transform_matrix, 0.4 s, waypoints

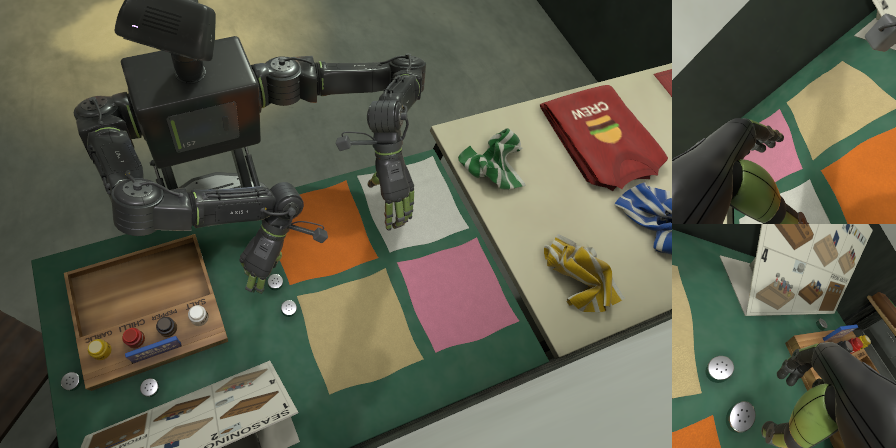R 464 32 82, 0 -1 -100, 64 -77 1, 52, tips 15 13 125, 24 81 125, 6 80 125, -10 40 66, -21 39 60. L 430 330 205, 0 0 -100, -100 0 0, 96, tips 15 12 123, 21 -106 124, 4 -106 125, -13 -107 122, -28 -104 102. Base. Camera 862 -83 1216, -37 26 -89, 37 92 11
right matrix: 0.770 0.638 -0.002 0.464 0.638 -0.770 -0.010 0.032 -0.008 0.007 -1.000 0.082; gripper: 0.052; thumb: 0.015 0.013 0.125; index: 0.024 0.081 0.125; middle: 0.006 0.080 0.125; ring: -0.010 0.040 0.066; little: -0.021 0.039 0.060
left matrix: 0.001 -1.000 -0.002 0.430 -1.000 -0.001 0.000 0.330 0.000 0.002 -1.000 0.205; gripper: 0.096; thumb: 0.015 0.012 0.123; index: 0.021 -0.106 0.124; middle: 0.004 -0.106 0.125; ring: -0.013 -0.107 0.122; little: -0.028 -0.104 0.102
base: 0.000 0.000 0.000

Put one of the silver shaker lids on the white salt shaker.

right matrix: 0.770 0.639 0.000 0.462 0.639 -0.770 -0.007 0.056 -0.004 0.005 -1.000 0.049; index: 0.024 0.080 0.125
left matrix: 0.001 -1.000 -0.001 0.430 -1.000 -0.001 0.000 0.330 0.000 0.001 -1.000 0.206
